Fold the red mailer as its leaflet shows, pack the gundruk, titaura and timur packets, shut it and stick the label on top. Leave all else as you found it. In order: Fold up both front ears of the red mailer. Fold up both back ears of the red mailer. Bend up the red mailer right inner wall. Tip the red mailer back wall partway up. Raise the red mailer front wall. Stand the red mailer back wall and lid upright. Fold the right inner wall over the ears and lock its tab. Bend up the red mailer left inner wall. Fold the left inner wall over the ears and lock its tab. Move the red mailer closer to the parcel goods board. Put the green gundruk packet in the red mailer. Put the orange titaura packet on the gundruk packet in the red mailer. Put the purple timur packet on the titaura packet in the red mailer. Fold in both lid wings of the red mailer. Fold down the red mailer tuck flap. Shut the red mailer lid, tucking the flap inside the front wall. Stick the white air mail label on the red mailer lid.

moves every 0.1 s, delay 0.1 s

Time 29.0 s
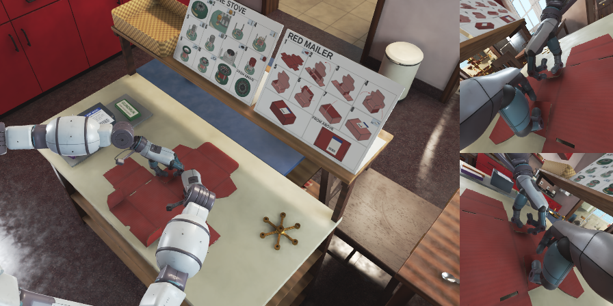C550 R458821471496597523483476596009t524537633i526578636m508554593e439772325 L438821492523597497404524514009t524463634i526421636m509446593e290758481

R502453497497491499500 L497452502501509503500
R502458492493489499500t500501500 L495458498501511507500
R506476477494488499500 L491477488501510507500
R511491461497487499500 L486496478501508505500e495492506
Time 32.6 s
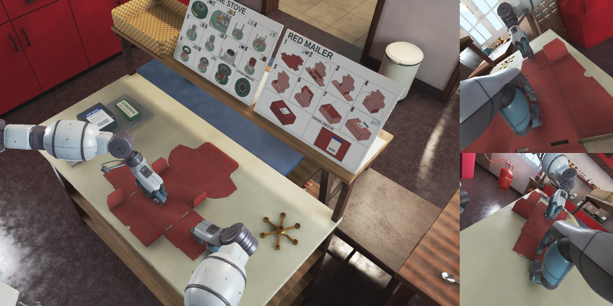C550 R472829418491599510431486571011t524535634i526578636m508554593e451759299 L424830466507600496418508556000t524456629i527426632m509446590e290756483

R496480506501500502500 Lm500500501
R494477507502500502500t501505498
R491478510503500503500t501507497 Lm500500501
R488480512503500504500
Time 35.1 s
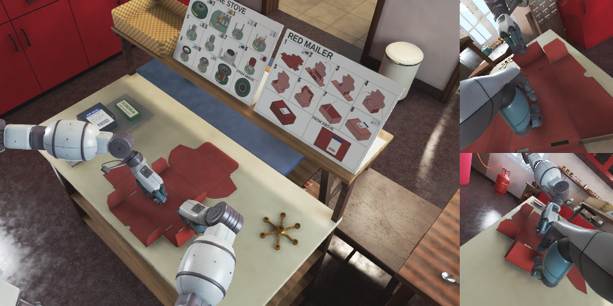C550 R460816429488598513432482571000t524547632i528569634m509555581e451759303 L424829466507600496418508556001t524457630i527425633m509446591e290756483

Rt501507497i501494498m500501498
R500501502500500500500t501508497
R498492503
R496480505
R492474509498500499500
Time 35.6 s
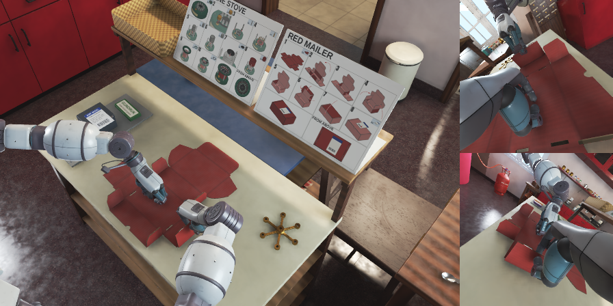C550 R460814430488598513432482571000t524547633i528568634m509556579e452758303 L424829466507600496418508556001t524457630i527425633m509446591e290756483

R488475513497500497500
R485478516496499496500
R483482518496499497500
R480486521496500497500
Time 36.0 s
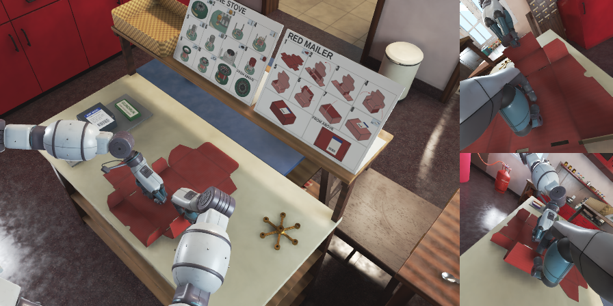C550 R454802436493600507431490572000t524547633i528569635m509556579e455755308 L424829466507600496418508556001t524457630i527425633m509446591e290756483

R480490521496500496500t501507497i501495497
R486494515497500497500t501503499i501497499
Rt501500500i500499500
R501500500t500499500i500500499
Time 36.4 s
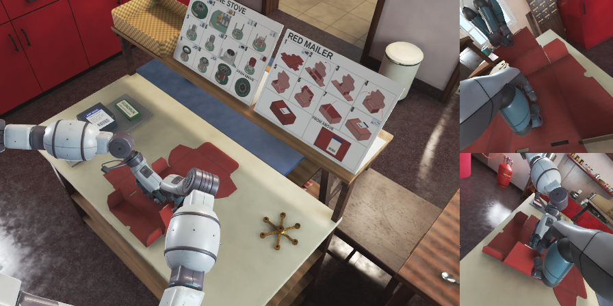C550 R448799441498600503431497572000t524546633i528570636m509556579e456755314 L424829466507600496418508556001t524457630i527425633m509446591e291756483

R502499499t500499500i500500499
R502499500t500499499i500501499
R502498500t500498500i499503500
R506484496501500502500t500494500i499507500m500499503
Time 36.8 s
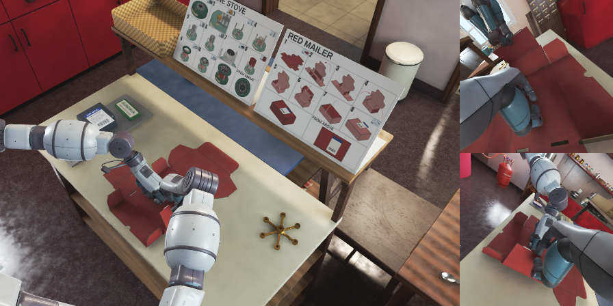C550 R448798441498600503431496572000t524544633i527570635m509556579e456755314 L424829466507600496418508556001t524457630i527425633m509446591e290756483

R510466491503500504500t501497500i500502500m500499506
R499473503503503503500t501496500i500503500m500499507 Lt500506503i499496502m500500501
R480496521501507502500t500497500i499503500m500500507 L499508500t500507503i499495502
R471518530500509501500m500500507e491514516 L496492507499501500500t500508503i499494502m500500502e496493507
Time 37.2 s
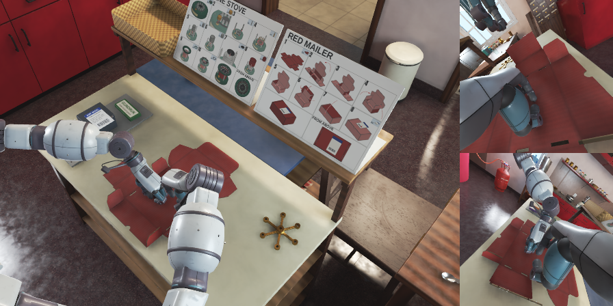C550 R448788441494600507433491574005t524540633i527575635m509555585e457754313 L424829465507600496418508556002t524457630i527425633m509446592e291756483

R474530529500509500500m500499506 L492471516500503500500t500503504i499498503
R478537523500507499500i500501500m500500503 L494457527502504495500i500501501
R480540517500506499500m500500502 L495456532503504491500t500495499i500505499m500500497
R484545513500505500500 L495464536504503489500t500498500i500502500m500499500
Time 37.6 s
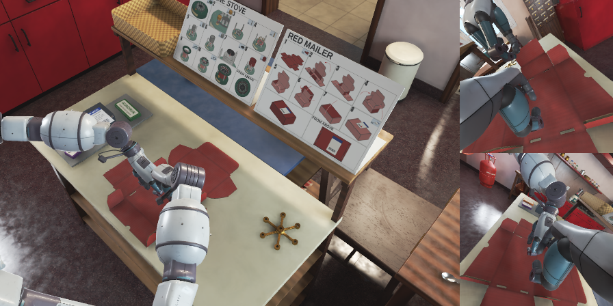C550 R436804453495600506443492582009t524538633i526578635m509554592e451761319 L421815476513599498421511561006t524461633i526423635m509446593e285750488

R487547512501504500500 L499467540505502488500t500498499i500502499m500500499
R489549511501503499500 L506479544505502487500t500502501i500500501m500500502
R490548510500503499500 L514492546505501486500t500501500i500499500
R493542506 L517510540504500488500i500499501m500500501e508510494
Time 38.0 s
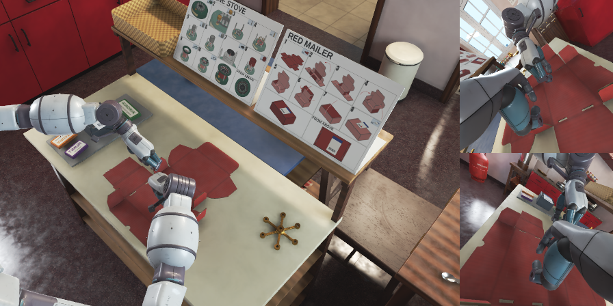C550 R432821457495600507447492585009t524538633i526578635m509554592e443769322 L423804492530595504426520564005t524460633i526424635m509446592e281748489

R497532502 L515524532504499490500e512514490
R501519499 L509522519503499494500
R500510499
R499510499t500498502
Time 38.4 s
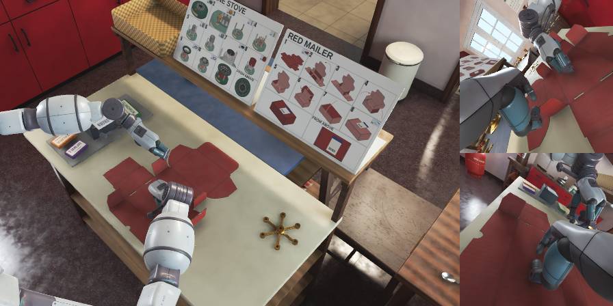C550 R431830459496600507448492585008t525539631i526579635m509554592e440771323 L429810504541591509428526565006t524460633i526423636m509446593e284752486

Rt500500502i500498500 L501503500
Rt500503501i500496499m500500496 L501503501t500499501i500501500
Rt500506500i501493498 L501507500
Rm500500496 L501512500t500499500
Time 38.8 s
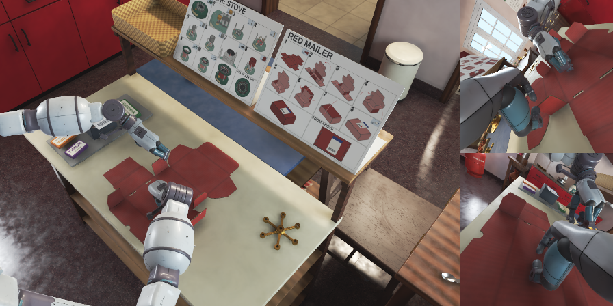C550 R431830458496600507448492585006t524539631i527576634m509555590e441771323 L429811504541591509428526565005t524460633i527423636m509446593e285752486

Rt500503501i500498500m500500496 L501515500
Rt501500502i500502501m500500496 L501515501501500500500
Rt500498503i499503502m500500496 L501511501
Ri499504502m500500496 L501505501
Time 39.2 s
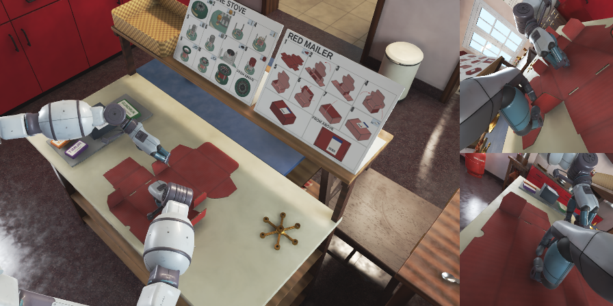C550 R431831458496600507448492585000t524543629i527572632m509555585e440771323 L429818503541591510428525565004t524459633i527424636m509446593e286755484

Rt500497503i499504502m500500498
Rt500496503i499504502m500500501 Li500502499
Ri499504502m500500503 Lt500496500i501505499
Rm500500504 Li501505500
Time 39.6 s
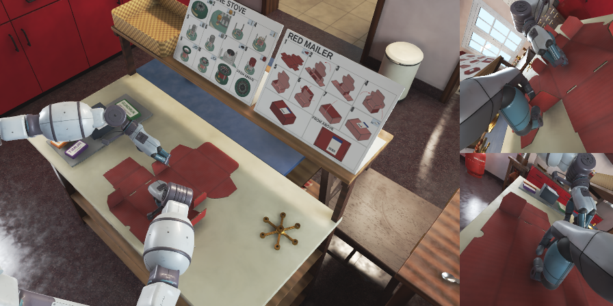C550 R430830458496600507448492585001t524543630i527574633m509555584e440771323 L429818504541591510428525565003t524459633i527425635m509446593e286755484

Rm500500504 Lt500496500i501505500
Rm500500504 Lt500497500i500504500
Lt500497500i500505500
Rm500500502 Lt500497500i500505500
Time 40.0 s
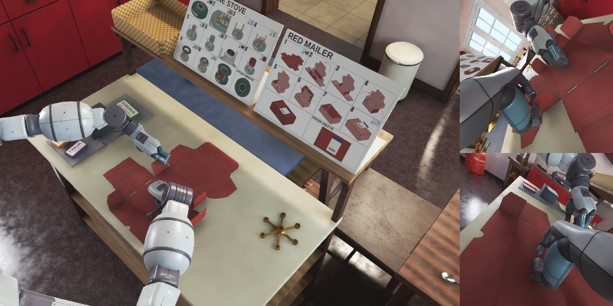C550 R430830458496600507448492585002t524542630i527574633m509554588e440771323 L429818504541591510428525565000t524454633i527431635m509446593e286755484

Ri499504502 Lt500496500
Rm500500502 Lt500498499i500502499m500500499
Lt501495497i501505497m500500496
Lt501492495i502508495
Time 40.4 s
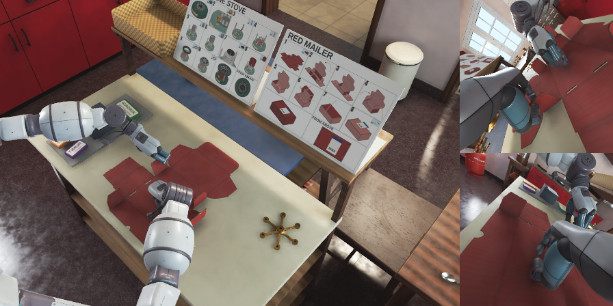C550 R430830458496600507448492585002t524542630i527575633m509554591e440771323 L429818504541591510428525565000t524453633i528433636m509446592e286755484

L499496494i502508495m500500496
L496491486t501491496i502509495m500500496
L491490483m500500496
L486492483m500500496
